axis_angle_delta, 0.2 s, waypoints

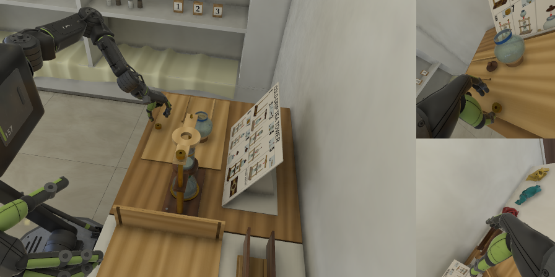R 442 -416 1306, 70 65 -29, 57 -75 -33, 96, tips 15 -12 123, 21 106 124, 4 106 125, -13 107 122, -28 104 102. L 419 372 853, 1 1 -100, -80 -60 -1, 46, tips 15 -16 124, 24 -78 125, 6 -77 125, -10 -41 66, -21 -39 59. Base. Camera 607 -656 1699, 2 73 -68, 100 4 7

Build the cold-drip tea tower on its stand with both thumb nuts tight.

right position: 0.0 0.0 0.0; index: 0.0 0.0 0.0; ring: 0.0 0.0 0.0
left position: -0.3 -0.3 -1.1; rotation: -0.51 0.86 0.00 0.5; gripper: 4.6; thumb: 0.0 0.0 0.0; index: 0.0 0.0 0.0; ring: 0.0 0.0 0.0; little: 0.0 0.0 0.0
base: 0.0 0.0 0.0
